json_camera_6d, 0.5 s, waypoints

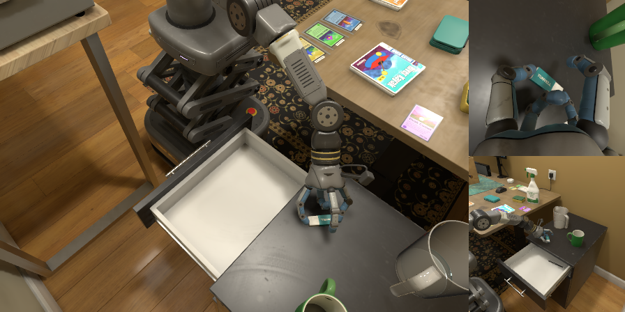R 201 139 681, 4 98 20, -100 5 -5, 58, tips 0 -31 123, 47 0 123, 0 40 123, 17 0 79. Camera 769, 2 -54 -84
{"arm": {"position": [0.201, 0.139, 0.681], "rotation": [0.060, 0.197, -0.979, -0.997, 0.054, -0.050], "gripper": 0.058, "thumb": [0.000, -0.031, 0.123], "index": [0.047, 0.000, 0.123], "middle": [0.000, 0.040, 0.123], "ring": [0.017, 0.000, 0.079]}}

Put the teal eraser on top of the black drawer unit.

{"arm": {"position": [0.201, 0.139, 0.681], "rotation": [0.060, 0.196, -0.979, -0.997, 0.055, -0.050], "gripper": 0.097, "thumb": [0.000, -0.055, 0.123], "index": [0.057, 0.000, 0.125], "middle": [0.000, 0.053, 0.123], "ring": [0.017, 0.000, 0.079]}}
